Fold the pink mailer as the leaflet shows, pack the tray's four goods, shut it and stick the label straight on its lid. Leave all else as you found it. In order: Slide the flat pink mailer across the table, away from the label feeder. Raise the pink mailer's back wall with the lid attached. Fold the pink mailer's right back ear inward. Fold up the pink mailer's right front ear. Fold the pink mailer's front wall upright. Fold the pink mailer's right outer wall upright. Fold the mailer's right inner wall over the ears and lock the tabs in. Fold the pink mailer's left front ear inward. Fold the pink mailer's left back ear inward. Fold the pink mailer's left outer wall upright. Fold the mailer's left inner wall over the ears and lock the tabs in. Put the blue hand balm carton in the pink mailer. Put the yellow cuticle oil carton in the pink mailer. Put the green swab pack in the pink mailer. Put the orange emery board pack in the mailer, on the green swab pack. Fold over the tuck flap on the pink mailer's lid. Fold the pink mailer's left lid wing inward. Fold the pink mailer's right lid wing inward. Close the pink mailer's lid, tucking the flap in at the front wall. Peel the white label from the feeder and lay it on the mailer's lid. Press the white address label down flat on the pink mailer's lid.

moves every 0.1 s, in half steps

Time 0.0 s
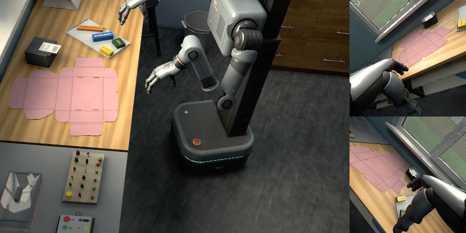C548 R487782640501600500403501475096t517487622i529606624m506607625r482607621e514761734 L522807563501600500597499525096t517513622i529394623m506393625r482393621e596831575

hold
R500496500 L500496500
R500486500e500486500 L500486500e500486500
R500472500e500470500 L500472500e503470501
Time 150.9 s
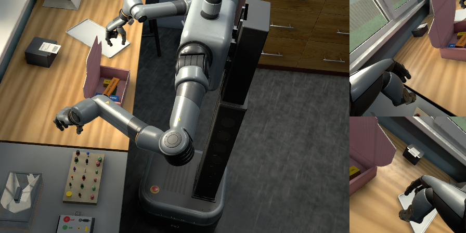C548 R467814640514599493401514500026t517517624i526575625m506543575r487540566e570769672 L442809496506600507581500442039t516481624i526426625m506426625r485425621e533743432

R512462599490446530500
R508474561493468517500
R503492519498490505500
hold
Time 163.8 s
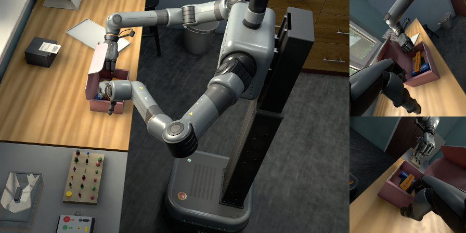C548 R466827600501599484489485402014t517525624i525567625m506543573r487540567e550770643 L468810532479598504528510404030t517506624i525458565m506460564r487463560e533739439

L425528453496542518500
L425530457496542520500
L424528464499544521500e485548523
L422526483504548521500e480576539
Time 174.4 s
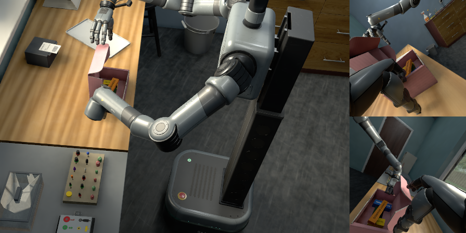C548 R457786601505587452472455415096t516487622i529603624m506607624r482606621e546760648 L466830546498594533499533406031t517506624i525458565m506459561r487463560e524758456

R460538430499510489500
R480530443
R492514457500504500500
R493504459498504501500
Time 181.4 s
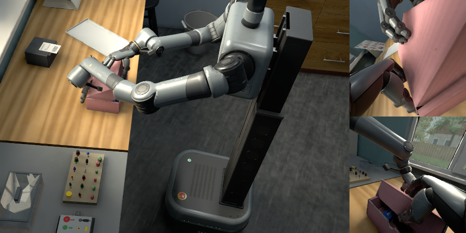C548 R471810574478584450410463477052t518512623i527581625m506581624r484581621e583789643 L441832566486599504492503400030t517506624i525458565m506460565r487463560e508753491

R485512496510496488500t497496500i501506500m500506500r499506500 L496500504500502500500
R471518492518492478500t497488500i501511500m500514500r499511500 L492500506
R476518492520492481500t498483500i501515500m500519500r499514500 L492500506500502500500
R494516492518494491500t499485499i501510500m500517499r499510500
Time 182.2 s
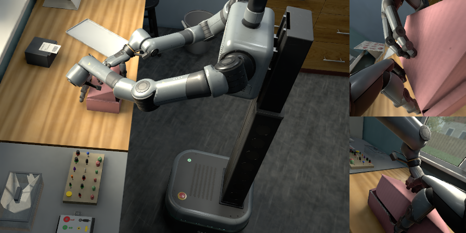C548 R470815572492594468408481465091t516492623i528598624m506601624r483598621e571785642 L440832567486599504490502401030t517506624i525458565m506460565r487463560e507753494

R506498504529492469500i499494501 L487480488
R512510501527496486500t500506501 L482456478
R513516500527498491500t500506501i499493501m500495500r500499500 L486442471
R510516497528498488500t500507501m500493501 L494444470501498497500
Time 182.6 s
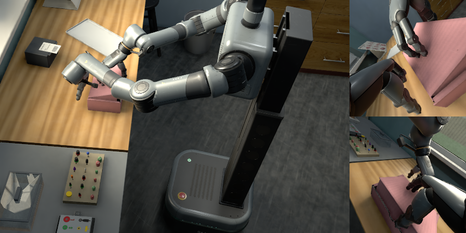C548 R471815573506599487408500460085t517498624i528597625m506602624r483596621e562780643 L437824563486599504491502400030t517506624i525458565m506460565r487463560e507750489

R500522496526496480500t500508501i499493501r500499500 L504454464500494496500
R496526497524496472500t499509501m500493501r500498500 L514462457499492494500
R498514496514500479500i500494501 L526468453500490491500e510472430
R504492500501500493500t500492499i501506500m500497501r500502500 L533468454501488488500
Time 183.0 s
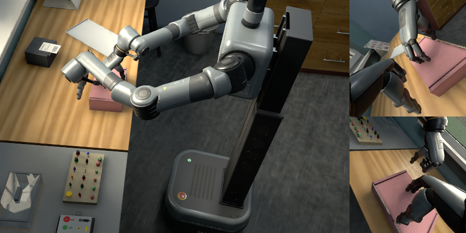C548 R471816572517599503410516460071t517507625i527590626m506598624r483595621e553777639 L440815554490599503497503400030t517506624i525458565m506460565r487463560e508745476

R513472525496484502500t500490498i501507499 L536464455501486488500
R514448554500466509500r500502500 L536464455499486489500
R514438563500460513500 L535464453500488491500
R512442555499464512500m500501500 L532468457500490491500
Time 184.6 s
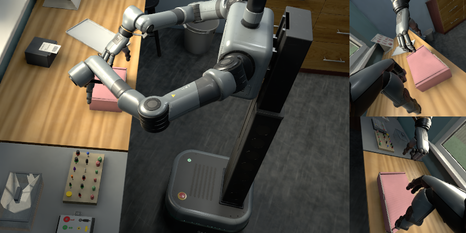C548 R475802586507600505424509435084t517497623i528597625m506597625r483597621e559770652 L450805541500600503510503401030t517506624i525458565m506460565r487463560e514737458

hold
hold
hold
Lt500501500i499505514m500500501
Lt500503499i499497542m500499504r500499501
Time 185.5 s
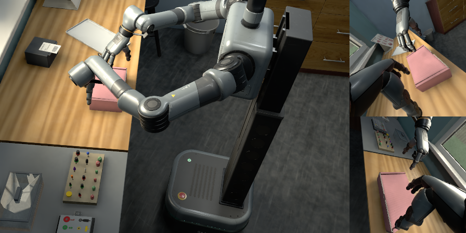C548 R475802586507600505424509435084t517497623i528597625m506597625r483597621e559770652 L450805541500600503510503401067t517512622i528401625m506457573r487460566e514737458

hold
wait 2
Rm500499500
Rt500498500i500502500m500489499r501494500
Rt500495500i500505500m500464486r502471494
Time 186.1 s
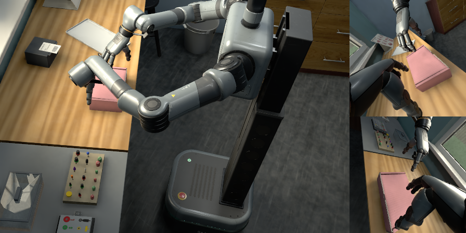C548 R475802586507600505424509435083t517496623i528597625m506594625r483595621e559770652 L450805541500600503510503401071t517513622i529395624m506456575r487460566e514737458

Rt500492499i501507499m500452463r504450473
Rt500493498i500506499m500464456r503456455
Rm500484471r501476459
Rm500496489
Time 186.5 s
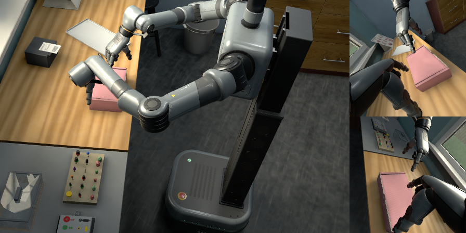C548 R475802586507600505424509435071t516488622i529606624m506545581r487542578e559770652 L450805541500600503510503401071t517513622i529395624m506456575r487460566e514737458

Rm500499494
Rr500499494
Rr500500495
B507500503
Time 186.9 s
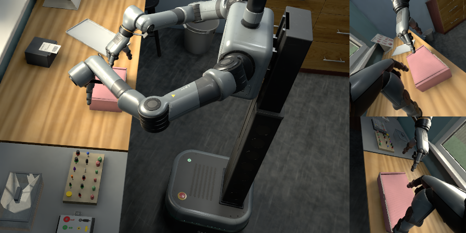C548 R475802586507600505424509435071t516487621i529606624m506544575r487540568e559770652 L450805541500600503510503401071t517513622i529395624m506456575r487460566e514737458

B521500509
B536501516
B542501519
B538501516
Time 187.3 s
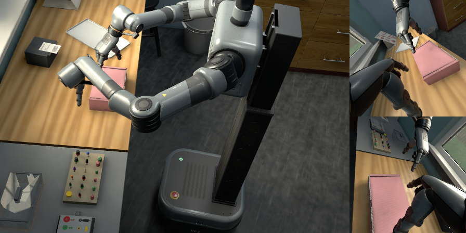C548 R461802582507600505427509432071t516487621i529606624m506544575r487540567e542770652 L438805536500600503514503401071t517513622i529395624m506456575r487460566e505737456

B524500509
hold
hold
hold
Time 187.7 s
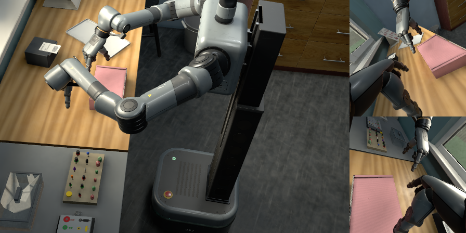C548 R452802581508600506428509431071t516487621i529606624m506544575r487540567e534770653 L430805535501600503516503401071t517513622i529395624m506456575r487460566e501737455

hold
hold
hold
hold
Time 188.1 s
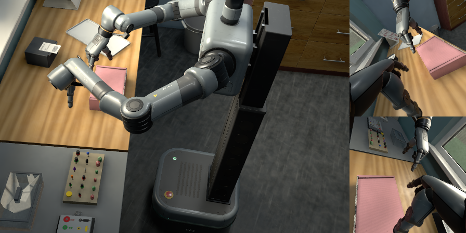C548 R454802581507600506428509431071t516487621i529606624m506544575r487540567e534770652 L432805534500600503516503401071t517513622i529395624m506456575r487460566e501737456

hold
hold
hold
hold
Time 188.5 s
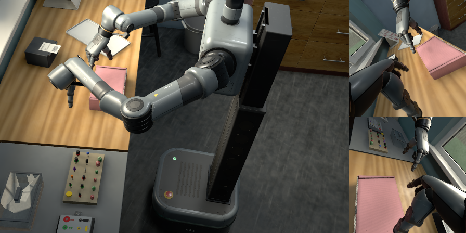C548 R455801581507600506428509431071t516487621i529606624m506544575r487540567e534770652 L432804535500600503516503401071t517513622i529395624m506456575r487460566e501737456

R478490522496526502500t500513502i499495501
R463476543495552507500t500519502i499489501
R456474547495564512500t500517502i499488501
R452480542495564512500t500513500i499488500
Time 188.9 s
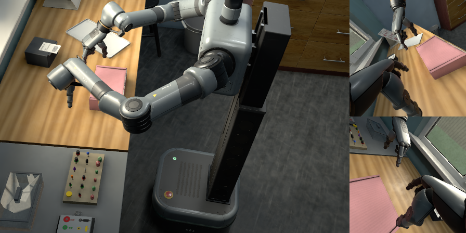C548 R447798588504600501410504457049t516504624i528595625m506544575r487540567e536772652 L432805535500600503516503401071t517513622i529395624m506456575r487460566e501737456

R446488540496562515500t500513500i499488500
R446498543496562518500t500513500i499488500
R449504546494562523500t500512500i499488500
R454510550494560528500t500508500i499488500
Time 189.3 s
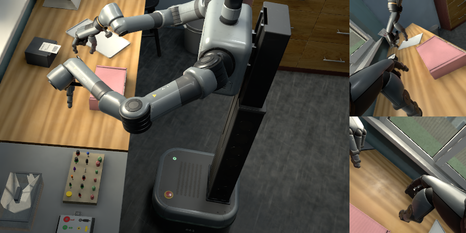C548 R435797597491600497400491502027t517519624i527580625m506544575r487540567e536776648 L432805534500600503516503401071t517513622i529395624m506456575r487460566e501737456

R457518557492556533500t500507500i499488500
R461526565488552538500t500499500i499495500
R464534572480544544500t501507498i499490498m500500499r500500499
R470538578475536548500t500501500i500497500m500500499r500499500
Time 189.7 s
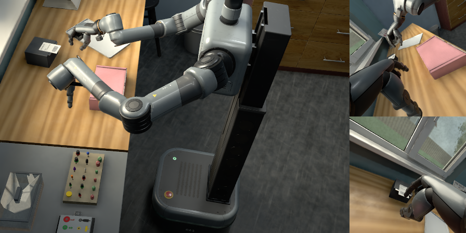C548 R425801611463593496415468541015t517524623i525568625m506544575r487540567e543783643 L432805534500600503516503401071t517513622i529395624m506456575r487460566e501737456

R477534583469526545500t500503500i500497500m500500501r500500501e558530495
R481524581468516539500t500507499i499493498m500500499r500500499
R487516558478510527500t502521494i498480493m500500497r500500497
R494510528489506514500t500501500i500499500m500500501r500501500
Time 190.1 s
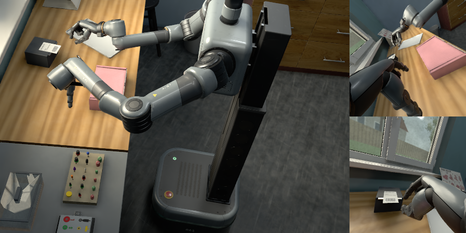C548 R420806626439577485432458560000t517534622i524556622m506544573r487540565e553789642 L432805535500600503516503401071t517513622i529395624m506456575r487460566e501737456

R498502510t500493502i501509503m500500502r500500501
Rt499489503m500500502
R500500500500500500500
hold
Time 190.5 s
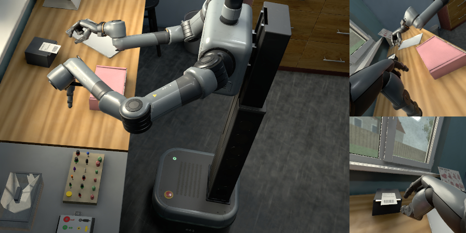C548 R420807628437576485434457562010t517528623i525565625m506544575r487540566e553789641 L432805534500600503516503401071t517513622i529395624m506456575r487460566e501737456

R500500500
hold
hold
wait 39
R486522489502502513500t500498500i500502500
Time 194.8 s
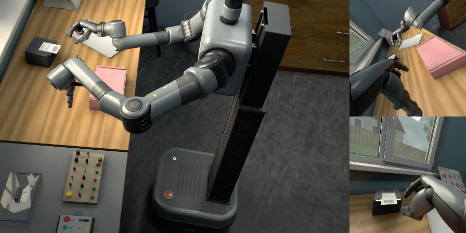C548 R419807628435575485435456562011t517527624i525565625m506544575r487540566e553789641 L432805535500600503516503401071t517513622i529395624m506456575r487460566e501737456

R471544479501502524500e489522447
R465558471503500528500i500502500e480512456
R461552472502498526500e464496478
R453542481502498521500e445480494
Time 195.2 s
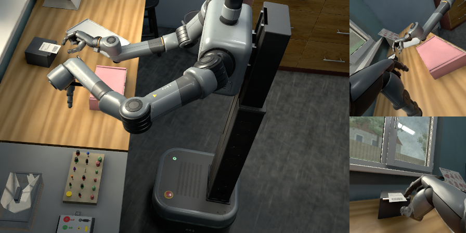C548 R411818622423562486444444561014t517526624i525568625m506544575r487540566e548792632 L432805534500600503516503401071t517513622i529395624m506456575r487460566e501737456

R449524492502498517500e436468501
R453508501502498513500
R463500503500500509500
R479498502
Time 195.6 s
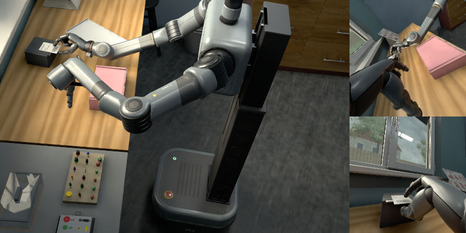C548 R401820622418555487449438560014t517526624i525568625m506544575r487540566e536785632 L432805534500600503516503401071t517513622i529395624m506456575r487460566e501737456

R493500499
hold
hold
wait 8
Rt500505500i499495500
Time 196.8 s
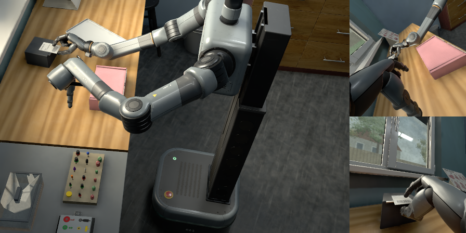C548 R401820622418555487449439561014t517526624i525568625m506544575r487540566e535784632 L432805535500600503516503401071t517513622i529395624m506456575r487460566e501737456

R498500501
Rt500505500i499495500
Rt500504500i499495500
Rt500504500i500495500
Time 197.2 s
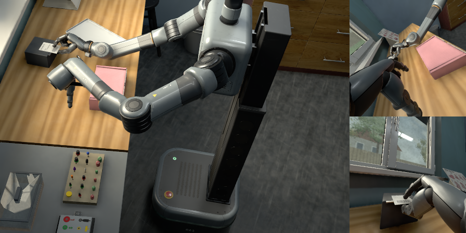C548 R401820622418555487449439560005t517531624i525561625m506544575r487540566e534784632 L432805535500600503516503401071t517513622i529395624m506456575r487460566e501737456

Rt500504500i499495500
Rt500504500i499494500
Rt500504500i500494500
Rt500504500i499494500
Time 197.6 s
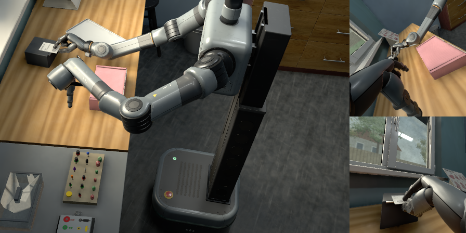C548 R401820622418555487449439560000t517535624i524556626m506544575r487540566e534784632 L432805535500600503516503401071t517513622i529395624m506456575r487460566e501737456

Rt500505500i500499499
Rt500506500
Rt500505499i499493498m500500499
Rt501506498i499490498m500500497r500500497
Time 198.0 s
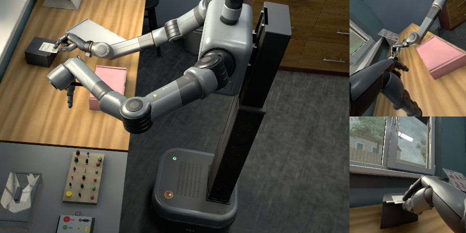C548 R401820622418555487449439560000t517538625i524555626m506544575r487540566e535784632 L432805534500600503516503401071t517513622i529395624m506456575r487460566e501737456

Ri499490497
Rt501505498i499492497m500500497r500500497
Rm500500497r500500497
Rm500500497
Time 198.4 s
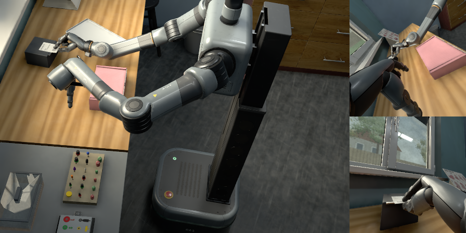C548 R401819622417555487449438561000t517538624i524553625m506544571r487540563e534784632 L432805534500600503516503401071t517513622i529395624m506456575r487460566e501737456

Rm500500497r500501498
Rm500500497r500501498
hold
hold
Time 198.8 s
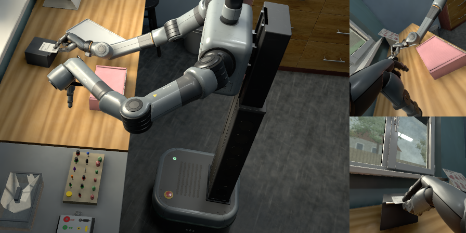C548 R401819622417555487450438561000t517538624i524552625m506544567r487541560e534784632 L432805534500600503516503401071t517513622i529395624m506456575r487460566e501737456

hold
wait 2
R500498500
R498486501
R498474501
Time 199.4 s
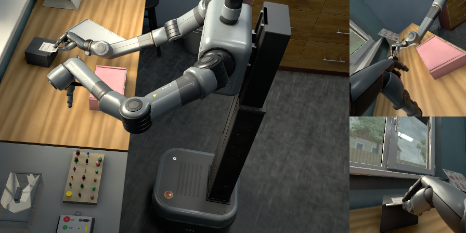C548 R400817622418555487449439560000t517538623i524550625m506544567r487541560e535784632 L432805535500600503516503401071t517513622i529395624m506456575r487460566e501737456

R504462500t500503499i500497499
R517454498m500500501r500500501
R533448495
R544444494
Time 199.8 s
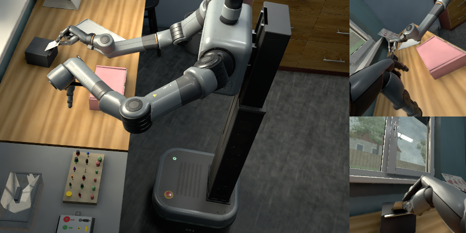C548 R405807621418555487449439560000t517539623i524551625m506544568r487541560e541788632 L432805535500600503516503401071t517513622i529395624m506456575r487460566e501737456

R544444494501500502500
R533454495
R519472497
R508488498
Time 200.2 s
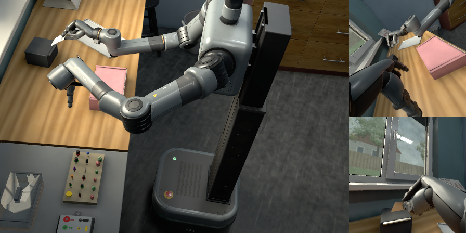C548 R411799620418555487449438560000t517539623i524551625m506544568r487541561e549792632 L432805535500600503516503401071t517513622i529395624m506456575r487460566e501737456

hold
R500500500
hold
hold
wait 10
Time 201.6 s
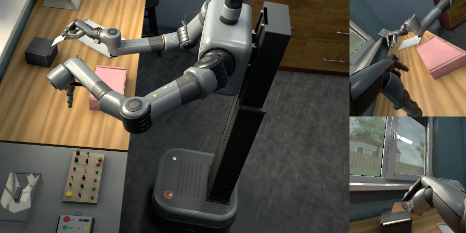C548 R411799620417555487449438560000t517539623i524551625m506544568r487541561e549792632 L432805535500600503516503401071t517513622i529395624m506456575r487460566e501737456

B499500498
B490500490
B475501476
R508496503 L505496502 B460502458
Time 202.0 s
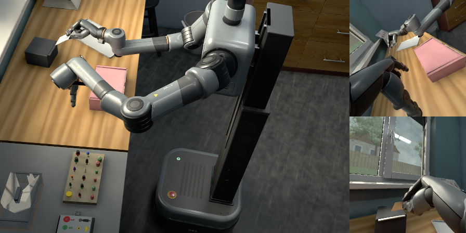C548 R419800626417555490451439562000t517539623i524551625m506544568r487541561e556792632 L437806539501600503512503401071t517513622i529395624m506456575r487460566e504737457

L513490504 B451503448
B449503448
B456502456
B467502467
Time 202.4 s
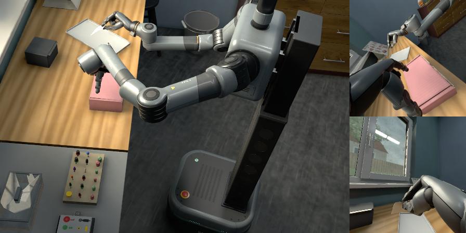C548 R455798646416554502461438568000t516539623i524551625m506544568r487541561e589792632 L460804558500600503498503400071t517513622i529395624m506456575r487460566e511737467

B483501484
R490506498 L492506497
hold
hold
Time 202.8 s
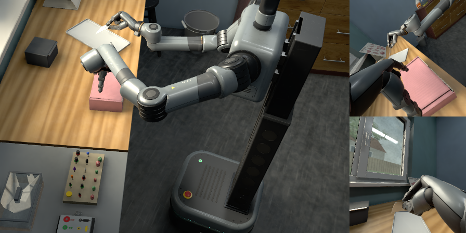C548 R457799648416555503462438569000t516539623i524551625m506544568r487541561e595792631 L461805559501600503496503400071t517513622i529395624m506456575r487460566e513737468

hold
hold
hold
hold
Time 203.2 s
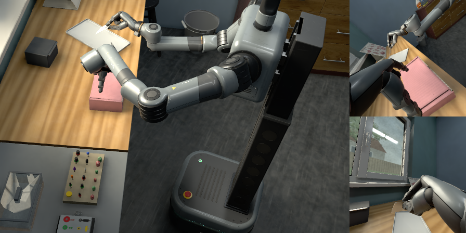C548 R458798647416555503462438569000t516539623i524551625m506544568r487541561e595792631 L461804559501600503496503400071t517513622i529395624m506456575r487460566e513737468

B500500500
hold
R505502470496486502500 L493502486491490500500
R510506432494466505500 L480508465479478499500
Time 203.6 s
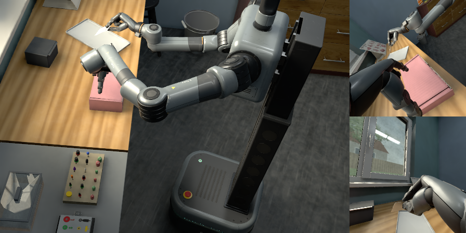C548 R458799642416554496458439567000t516539623i524551625m506544568r487541561e596792631 L460805556501600498502498400071t517513622i529395624m506456575r487460566e513737468

R517512413492456506500 L474512457475470499500
R518514410491456505500 L473514455475470499500
R516512416493460499500 L480510465481478498500
R513500424496462493500 L489504483490488498500
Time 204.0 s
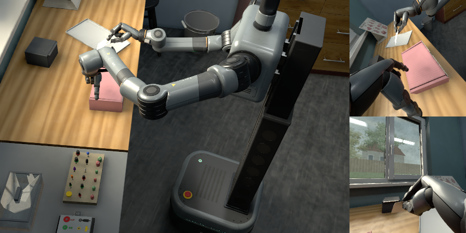C548 R462801623421552468440442554000t516539623i524551625m506544568r487541561e601793633 L455808547504598483520482404071t517513622i529395624m506456575r487460566e513734468

R512490431496464488500t500504499m500500501e494462568
R510482432498476487500i500497499
R512490440504496487500
R513496446508510485500t501504499i500496499m500500499
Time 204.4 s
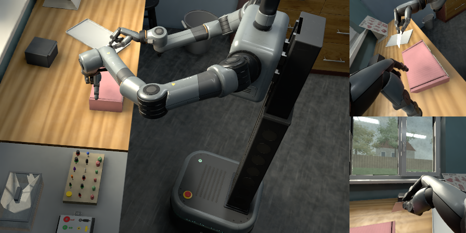C548 R465799609430559460429447546000t516540623i524551625m506544569r487541561e597781650 L455807548504598482520482404071t517513622i529395624m506456575r487460566e513733468

R515500441508512485500 L501500497
R519506423507512487500
R524510405505512493500r500500499e473520464
R523512403505510497500e474528453
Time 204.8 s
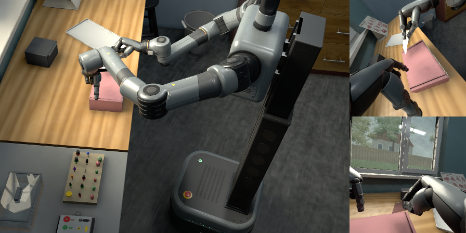C548 R469801591431566469429450550000t516539623i524550625m506544568r487541560e591780649 L455807547504598482520482404071t517513622i529395624m506456575r487460566e513733468

R518512415506508499500m500500501r500500501e479530450
R511508443504506500500r500500501e486522462
R506504472
R502500490
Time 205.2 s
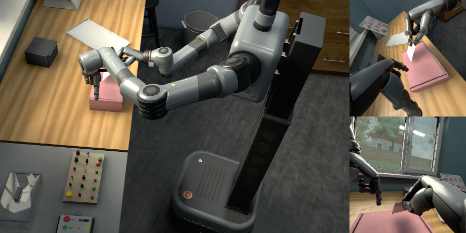C548 R471802581431567473431449551000t516539623i524550625m506544568r487541561e588784641 L455808547504598482520482404071t517513622i529395624m506456575r487460566e513733468

R499500498500500500500
hold
hold
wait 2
R501498502
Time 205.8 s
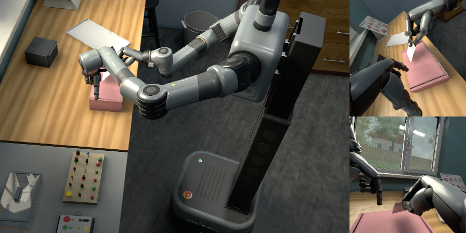C548 R471802581431567473431449551000t516539623i524550625m506544569r487541561e588784641 L455807547504598482520482404071t517513622i529395624m506456575r487460566e513733468

hold
hold
hold
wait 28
R496512500496504497500 L502506513
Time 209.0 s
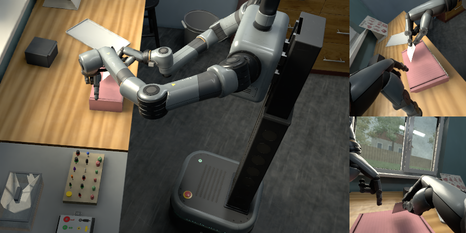C548 R471802581431567473431449552000t516539623i524550625m506544569r487541561e588784641 L455808548504598482520482404071t517513622i529395624m506456575r487460566e513733468

R491524500491506496500 L503510523
R491530500490506494500 L505512527
R496530500493504495500 L503512528
R504528500496502496500 L505512527
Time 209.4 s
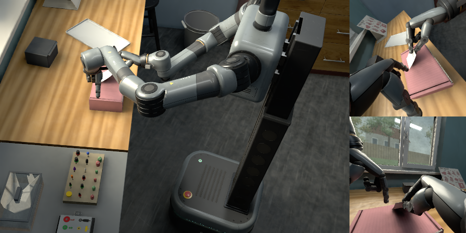C548 R469809581432568472431455557000t516539623i524550625m506544569r487541561e588786637 L456810554504598482520482404071t517513622i529395624m506456575r487460566e511735472

R511526499e507502501 L505512529
R513524500 L505512527
R510522502 L505512527
R506524499 L505514524
